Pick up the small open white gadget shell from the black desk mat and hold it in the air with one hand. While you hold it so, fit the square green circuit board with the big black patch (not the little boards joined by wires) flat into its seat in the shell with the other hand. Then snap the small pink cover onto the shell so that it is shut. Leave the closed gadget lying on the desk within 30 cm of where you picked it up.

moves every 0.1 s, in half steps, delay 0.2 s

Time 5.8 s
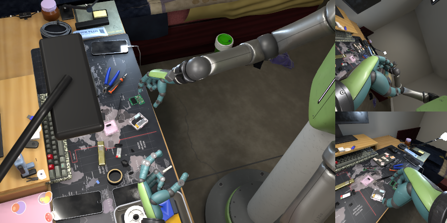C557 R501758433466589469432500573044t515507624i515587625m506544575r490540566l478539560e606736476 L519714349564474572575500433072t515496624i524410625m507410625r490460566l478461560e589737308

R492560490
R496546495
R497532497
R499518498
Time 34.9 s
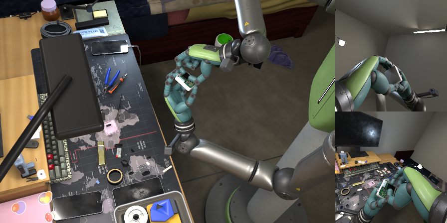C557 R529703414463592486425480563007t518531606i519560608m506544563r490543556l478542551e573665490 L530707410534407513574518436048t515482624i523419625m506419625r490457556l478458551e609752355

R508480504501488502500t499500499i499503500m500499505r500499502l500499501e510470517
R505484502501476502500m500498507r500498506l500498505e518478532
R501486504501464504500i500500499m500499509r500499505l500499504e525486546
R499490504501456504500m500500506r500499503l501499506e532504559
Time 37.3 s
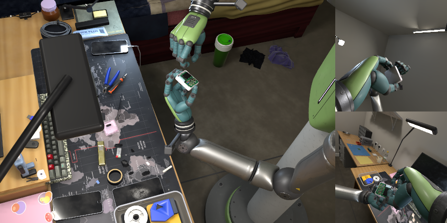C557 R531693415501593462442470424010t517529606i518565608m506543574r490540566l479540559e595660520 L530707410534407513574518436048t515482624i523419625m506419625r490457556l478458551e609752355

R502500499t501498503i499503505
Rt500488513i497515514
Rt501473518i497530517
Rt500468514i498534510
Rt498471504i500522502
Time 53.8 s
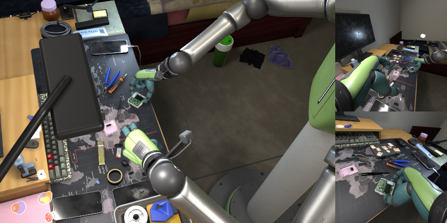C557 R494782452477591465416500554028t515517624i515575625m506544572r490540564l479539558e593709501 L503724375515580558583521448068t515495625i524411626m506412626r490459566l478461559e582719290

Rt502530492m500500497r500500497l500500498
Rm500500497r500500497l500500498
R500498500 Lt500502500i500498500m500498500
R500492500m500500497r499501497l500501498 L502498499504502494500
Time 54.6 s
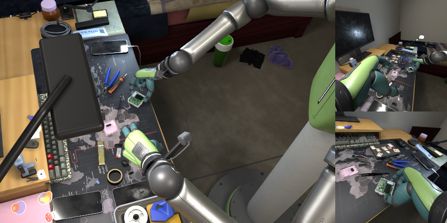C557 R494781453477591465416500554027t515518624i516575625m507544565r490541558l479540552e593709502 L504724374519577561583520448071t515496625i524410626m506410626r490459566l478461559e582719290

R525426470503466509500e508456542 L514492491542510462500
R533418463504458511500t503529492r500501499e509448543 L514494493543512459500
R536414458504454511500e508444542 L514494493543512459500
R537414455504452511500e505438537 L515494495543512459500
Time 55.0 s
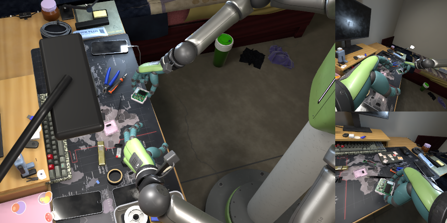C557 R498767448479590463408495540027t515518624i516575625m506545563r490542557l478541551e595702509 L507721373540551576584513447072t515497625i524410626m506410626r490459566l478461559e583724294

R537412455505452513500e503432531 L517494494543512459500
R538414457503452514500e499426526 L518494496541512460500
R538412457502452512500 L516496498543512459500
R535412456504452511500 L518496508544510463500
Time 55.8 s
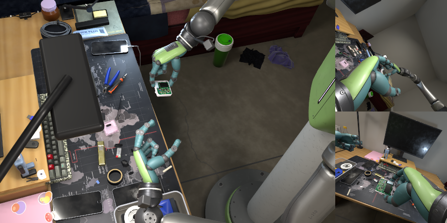C557 R514730429489591459408476471027t515518624i516575625m506545563r490542556l478541551e595670520 L515715373559467574578503438072t515497625i524410626m506410626r490459566l478461559e589738310

R517452477503476508500e496424476 L512502540526504489500
R513462483502480506500e505492502 L510502533521502493500
R515468482501480504500e509534518 L509502531519502493500
R515468482501482504500e509540518 L509500531519504493500
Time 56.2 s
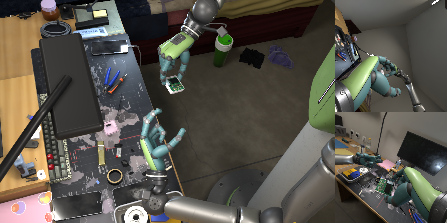C557 R521716422494591460421471446027t515518624i516575625m506545563r490542556l478541551e593647515 L519715383557441557576510435072t515497625i524410626m506410626r490459566l478461559e593746326

R518462479502478506500e505536513 L512502538522504490500
R523450475503472508500 L518500555530506483500
R523448475501472508500 L525500570536508476500
R515464482500480506500 L526500567534508477500
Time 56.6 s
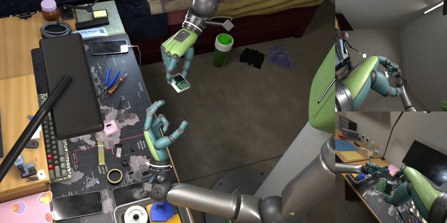C557 R524709418496592460430469436027t515518624i516575625m506545563r490542556l478541551e594653518 L520714389555431547575515435072t515497625i524410626m506410626r490459566l478461559e594748333

R507482489501490502500 L524500561530506477500
R502494495500496500500 L520498557524506479500e534506554
L519498546519506483500e525502534
L512500534514504486500e515502518
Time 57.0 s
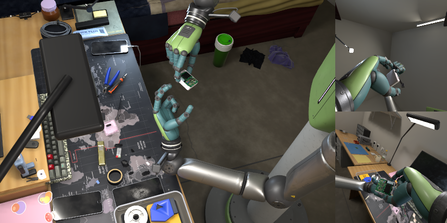C557 R528701414498592461442468426027t515518624i516575625m506545563r490542556l478541551e593657518 L525714402543413525574518436072t515497625i524410626m506410626r490459566l478461559e603751350

L507500519510502492500e507500508
Rt504529492 L503500508
hold
L500500500
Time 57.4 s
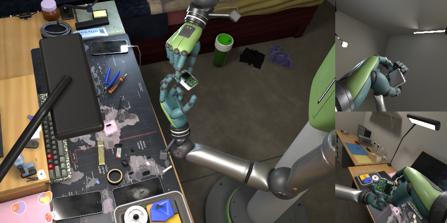C557 R528701414499592461442467425027t515518624i516575625m506545563r490542556l478541551e593657518 L528713409534407513574518436072t515497625i524410626m506410626r490459566l478461559e606752356

hold
hold
hold
hold
hold
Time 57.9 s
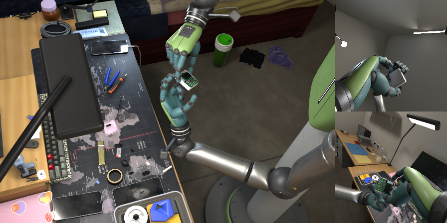C557 R528701414499592461442467425027t517518624i516575625m506545563r490542556l478541551e593657518 L528713410534407512574518436072t515497625i524410626m506410626r490459566l478461559e606752356

L502494499497500499500m500501500
L506486498t501491500i499504500m500505499r500500499l501499499
L508478499497500499500t500499500i500501500m500502500r500501500l501500500
Rt501528492 L509476501497502499500t501491500i500505500m500505499r500500499
L509478501t500503500i501500500m500499500r500500501l500500501
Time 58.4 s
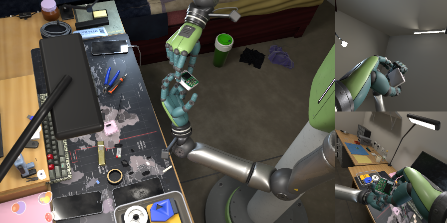C557 R528701414499592461442467425027t517518624i516575625m506545563r490542556l478541551e593657518 L528711409533407514574517435066t515493625i523411626m506413625r490459566l479461559e607752355

L507484502
L503490501i500498500
hold
L500500500m500499500
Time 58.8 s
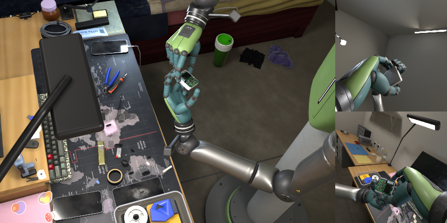C557 R528701414499592461442467425027t516518624i516575625m506545563r490542556l478541551e593657518 L530707410533407514574516434066t515494625i524412626m506413625r490460566l479461560e609752354

Lt500499500i500502500m500503500
Lt500496500i500504500m500505500
hold
Li500504500m500505500
Lt500497500i500504500m499500500
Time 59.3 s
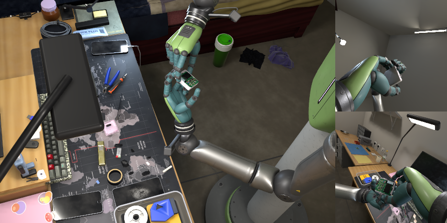C557 R528701414499592461442467425027t516518624i516575625m506545563r490542556l478541551e593657518 L530707410533407514574516435063t515493625i524414626m506416625r490460567l479461560e609752354

Lt500497500i500504500m500499500
Lt500497500i500501500m500499500
Lt500497500i500499500
Lt500496500
hold
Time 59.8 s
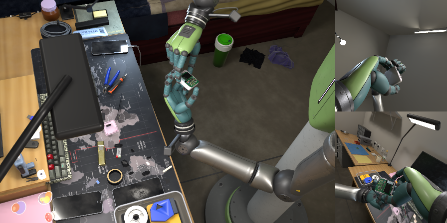C557 R528701414499592461442467425027t516518624i516575625m506545563r490542556l478541551e593657518 L530707410533407514574516435057t515488625i524417626m506416625r490460567l479461560e609752354

Lt500496500
Lt500496500
Lt500496500
Lt500496500
Lt500489498i499506500m500506499r500500498l500500499
Lt501476494i499513498m500513497r500500497l500500497
Lt503466489i498519497m500519495l501500497
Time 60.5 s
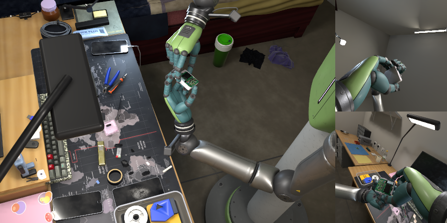C557 R528701414499592461442467425027t516518624i516575625m506545563r490542556l478541551e593657518 L530707410533407514574516435052t515483625i524416626m506415625r490460567l479461560e609752354

Lm499518496r500500497
Lt503466489i499520497m499519496r500500497l501499497
hold
Lr500500497
Rt502522496i502477495 Lr500500497l500500498
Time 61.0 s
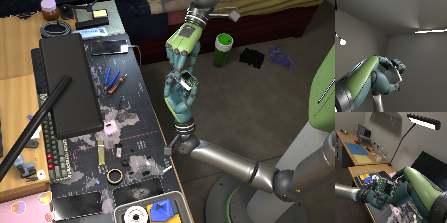C557 R528701414499592461442467425027t515518624i516575625m506545563r490542556l478541551e593657518 L530707410533407514574516435048t515480624i524418625m506418625r490460563l479461556e609752354

Rt501507499i501492499
Rt500499500i500501500 Lr500499497l500500498
Rt500499500i500501500
Rt500499500i500502500
Rt500498500i500502500 Lr500499499l500499499
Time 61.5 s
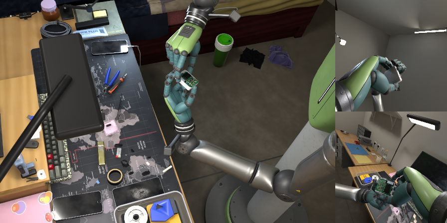C557 R528701414499592461442467425030t515516624i515577626m506545563r490542556l478541551e593657518 L530707410533407514574516434048t515481624i524418625m506418625r490459558l479460553e609752354

Rt500494500i500505500m500500502r500499501l500499501
Rt500492500i500508500m500499506r500497503l500499504
Rt500494500i500506500r500498506l500499503 Lr499499499l500499499
Rm500500506l501499506
Rt499500500m500500506r500500503
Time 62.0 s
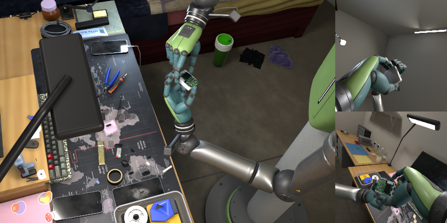C557 R528701414499592461442467425040t515509624i515584626m507544567r490540558l478540553e593657518 L530707410533407514574516435048t515481624i524418625m506418625r490458557l478459551e609752354

R503494501t500501500r500500502l501499504
R507484502t500501500r500500502l500500502
R510474503m500500501r500500502
R510470505r500500502l500500501
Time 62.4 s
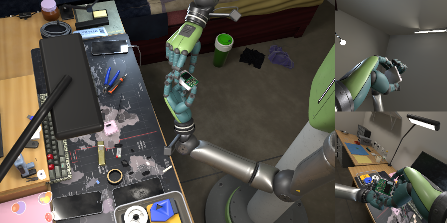C557 R528700414499592461442467425041t515508624i515585626m506544573r490540563l479539558e593657518 L530707410533407514574516435048t515481624i524418625m506418625r490458556l478458551e609752354

R511468507r500500502
R512470504
R510480503
R505488502e504484501
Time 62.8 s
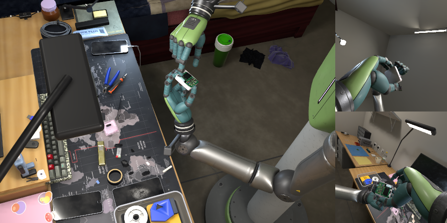C557 R530693415498592461442467425041t515508624i515585626m506544574r490540565l479539560e595654519 L530707410533407514574516435048t515481624i524418625m506418625r490458556l478458551e609752354

Re502488499
R500498500
hold
hold
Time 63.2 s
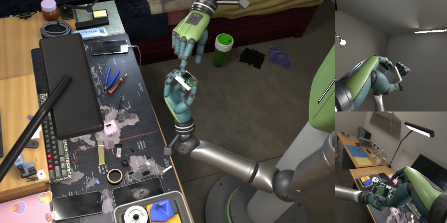C557 R531691415499592461442467425041t515508624i515585626m506544574r490540566l479539560e597651520 L530707410533407514574516435048t515481624i524418625m506418625r490458556l478458551e609752354

hold
Rt515508501i500510499m499500506r500500501
Rt543530494i503529493m498510532r499500516l500499506
Rt554554478i507545482m497553551r496526548l496508529
Rt538571460i509545475m498597530r493577547l488541544
Rt503570453i508527482m500598496r493598518l480577523
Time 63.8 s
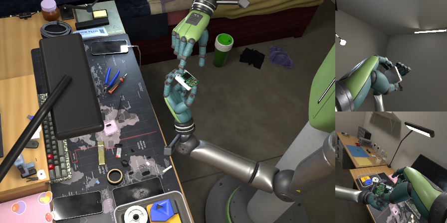C557 R531691415499592461442467425035t556533620i518613619m505554607r489540586l480539569e597651520 L530707410533407514574516435048t515481624i524418625m506418625r490458556l478458551e609752354

Rt485546469i505511490m501561476r496576489l481571500
Rt483523484i503505494m501513491r499534482l494540487
Rt492503499i498493507m500493505r500511491l500514489
Rt497487509i491464524m499453520r501481512l502498501
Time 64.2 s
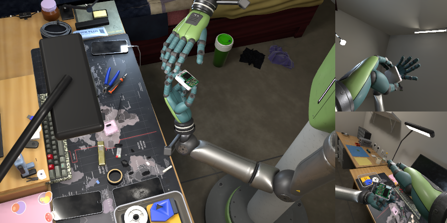C557 R531691415499592461442467425028t560602575i526640600m504650606r483638604l458615592e597651520 L530707410533407514574516435048t515481624i524418625m506418625r490458556l478458551e609752354

Rt491471514i491429529m500412500r504433515l506462513
Rt480459510i495420516m502411468r507405483l515427496
Rt467454497i499441502m503443454r506426454l516430468
Rr504466450l506460459
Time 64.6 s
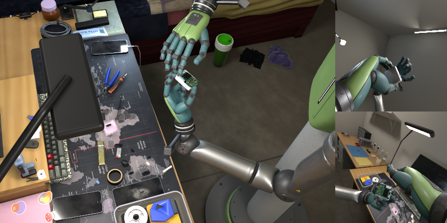C557 R531691415499592461442467425000t552585586i517592628m503579621r485595620l464595602e597651520 L530707410533407514574516435048t515481624i524418625m506418625r490458556l478458551e609752354

Rt485482495i500490497l505490472
Rm500498493
Rt498499499m500500495l501500496
R500504500m500500496r500500499l501500498 Lt504465488i498519497
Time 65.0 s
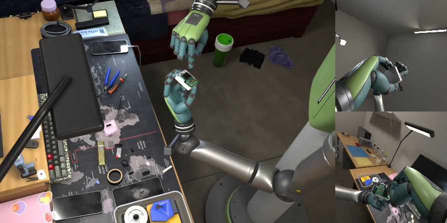C557 R531691415499592461442467425000t523545582i517548625m506544579r490540568l477539562e597651520 L530707410533407514574516435048t515481624i524418625m506418625r490458556l478458551e609752354

R502510499
R502516499499498498500t499500499
R502518499499498496500
R499518498t499500500
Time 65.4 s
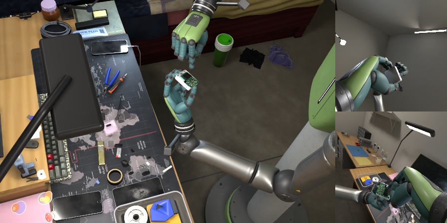C557 R532692415499592461442467425000t522544581i517546624m506544575r490540566l478539560e597652520 L530707410533407514574516435048t516481624i524418625m506418625r490458556l478458551e609752354

R499514498i500502501
R497512499
hold
R499502498
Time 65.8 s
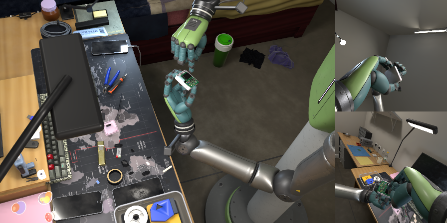C557 R532696415500592460442468425000t521544581i518547624m506544574r490540566l478539560e596655520 L530707410533407514574516435048t516481624i524418625m506418625r490458556l478458551e609752354

hold
R500500500
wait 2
R498502501
R497506499
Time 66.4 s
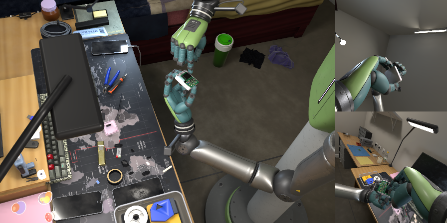C557 R531696415500592460442468425000t521544581i518548625m506544574r490540566l478539560e596655520 L530707410533407514574516435048t516481624i524418625m506418625r490458556l478458551e609752354

R497506499
R497506499 Lt502466489
R497506499
R497506499
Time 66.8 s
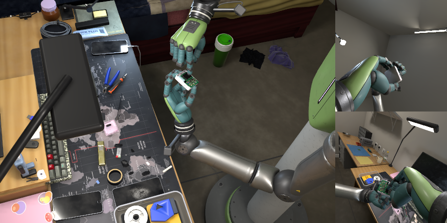C557 R531697415500592460442468425000t521544581i518548625m506544574r490540566l478539560e595655520 L530707410533407514574516435048t516481624i524418625m506418625r490458556l478458551e609752354

R497506499
R498506501
R500506500
R499506498
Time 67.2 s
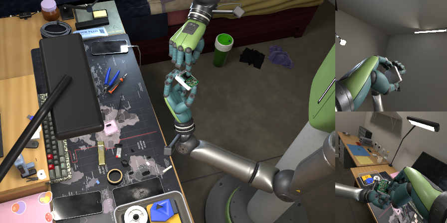C557 R530699415500592460442468425000t521544581i518548625m506544574r490540566l478539560e595656519 L530707410533407514574516435048t515481624i524418625m506418625r490458556l478458551e609752354

R500500500
Ri499501500
hold
L500500500
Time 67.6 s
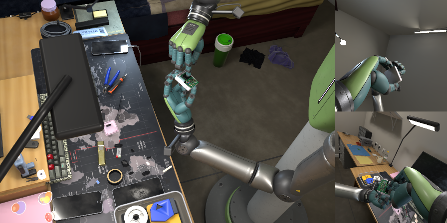C557 R530699415500592460442468425000t521544581i518547624m506544574r490540566l478539560e595657519 L530707410533407514574516435048t515481624i524418625m506418625r490458556l478458551e609752354

hold
hold
Ri500502501
hold
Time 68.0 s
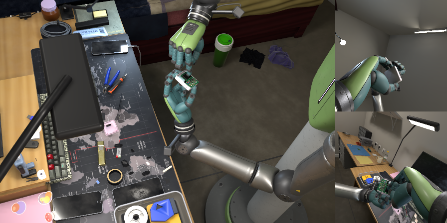C557 R530699415500592460442468425000t521544581i518546624m506544574r490540566l478539560e595657519 L530707410533407514574516435048t515481624i524418625m506418625r490458556l478458551e609752354

R498500501
R496500501
R497502503i499502500
R497502503
R495502504
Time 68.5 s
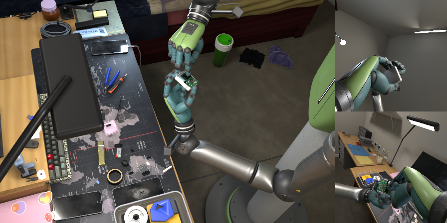C557 R530699415500592460442468425000t521544581i518547624m506544574r490540566l478539560e595657519 L530707410533407514574516435048t515481624i524418625m506418625r490458556l478458551e609752354

R494502502
hold
hold
R500502500
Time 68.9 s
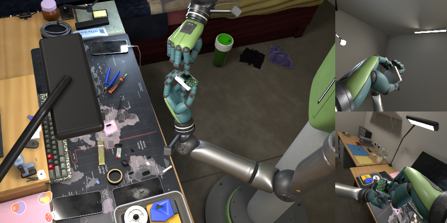C557 R529699415500592460442468425000t521543581i518545624m506544574r490540566l478539560e594658519 L530707410533407514574516435048t515481624i524418625m506418625r490458556l478458551e609752354

hold
Ri499504501
Ri499505502
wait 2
R502496499500498500500i499506502
R504490499
R507492495
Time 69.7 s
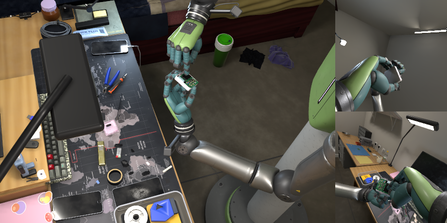C557 R529699416500592460442468425000t521544581i517547624m506544574r490540566l478539560e595658519 L530707410533407514574516435048t515481624i524418625m506418625r490458556l478458551e609752354

R511494490i499500500
R514500486i500497499
R514504486499500498500i501496499
R509506490
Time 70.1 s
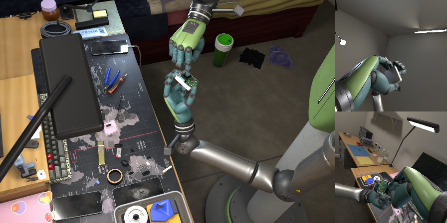C557 R531698414501592460443468424000t521544581i517551625m506544574r490540566l478539560e595656519 L530707410533407514574516434048t515481624i524418625m506418625r490458556l478458551e609752354

R504506492
R501506496
R499506498
R496504501
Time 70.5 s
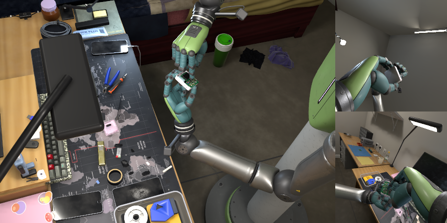C557 R533699412501592460443468425000t521544581i517548625m506544574r490540566l478539560e594656519 L530707410533407514574516435048t515481624i524418625m506418625r490458556l478458551e609752354

R497502503
R495500504
R495498504
R495498504
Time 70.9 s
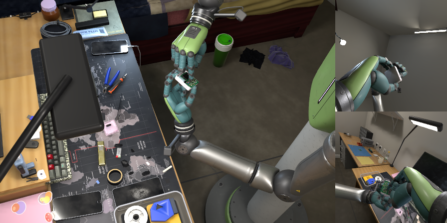C557 R532700412501592460443468425000t521544581i518548625m506544574r490540566l478539560e594657519 L530707410533407514574516435048t515481624i524418625m506418625r490458556l478458551e609752354

R495500504
R495500504
R495500504
hold
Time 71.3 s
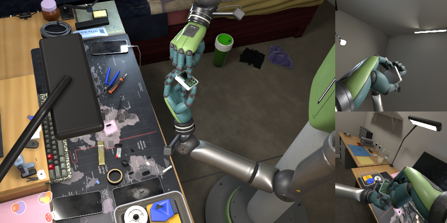C557 R531699413501592460443468425000t521544581i518548625m506544574r490540566l478539560e594658519 L530707410533407514574516435048t515481624i524418625m506418625r490458556l478458551e609752354

R497502503
Ri499500500
hold
hold
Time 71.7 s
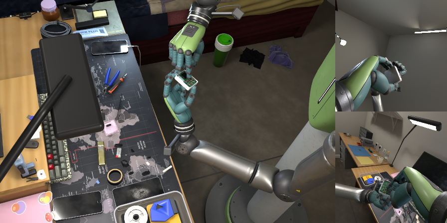C557 R531700413502592460443468425000t521544581i518548625m506544574r490540566l478539560e594658519 L530707410533407514574516435048t515480624i524418625m506417625r490458556l478458551e609752354

R500500500
R502500499
R504496499
R504492501
R503486503e505486502
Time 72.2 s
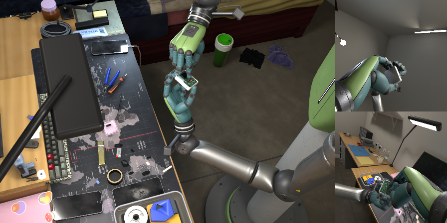C557 R531699413501592460443468425000t521544581i517548625m506544574r490540566l478539560e594658519 L530707410533407514574516435048t515480624i524418625m506418625r490458556l478458551e609752354

R500480506
R495476510
R493476509
R496486506
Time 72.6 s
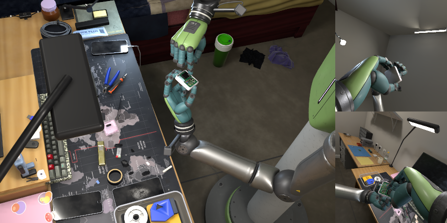C557 R531696414501592460443468425000t521544581i517548625m506544574r490540566l478539560e595656519 L530707410533407514574516435048t515481624i524418625m506418625r490458556l478458551e609752354

R499494503
R500498500
hold
hold
